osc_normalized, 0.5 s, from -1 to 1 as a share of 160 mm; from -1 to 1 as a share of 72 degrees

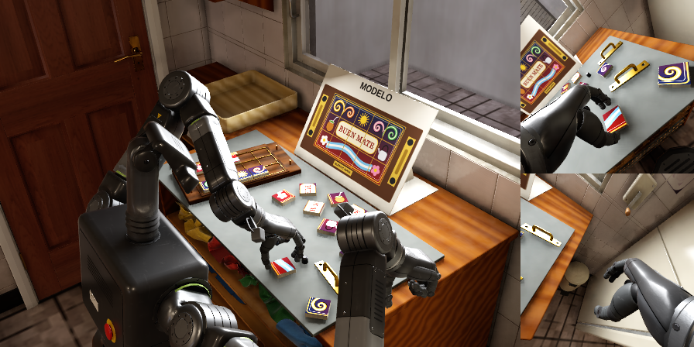R 412 -381 1035, 0 0 -100, 98 -20 0, 58, tips 15 10 125, 24 83 125, 7 83 126, -10 40 66, -22 39 60. L 357 -56 922, 0 0 -100, -98 19 0, 55, tips 15 -12 125, 24 -82 125, 6 -82 125, -10 -40 66, -21 -39 60. Base. Camera -189 -882 1811, 44 72 -54, 83 -56 -7

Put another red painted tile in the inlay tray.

[-0.002, -0.002, 0.000, 0.000, 0.000, 0.000, -0.21, 0.000, 0.000, 0.000, 0.000, 0.000, 0.000, 0.000, 0.000, 0.000, 0.000, 0.000, 0.000, 0.000, 0.000, 0.000, 0.007, -0.003, -0.059, 0.004, -0.006, 0.008, -0.15, 0.000, 0.000, 0.000, 0.000, 0.000, 0.000, 0.000, 0.000, 0.000, 0.000, 0.000, 0.000, 0.000, 0.000, 0.000, 0.000, 0.000, 0.000]
